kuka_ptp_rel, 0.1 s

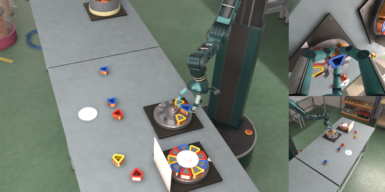R joints 2 35 61 12 -107 22, 615 0 86, 45 -6 -89, 81 -38 44, 36, tips 0 -15 152, 13 7 152, -43 25 153. Torso joints 812. Base. Camera 1854 440 1296, -66 -36 -66, -49 87 0

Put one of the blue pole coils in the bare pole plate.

GRIP(21.6)
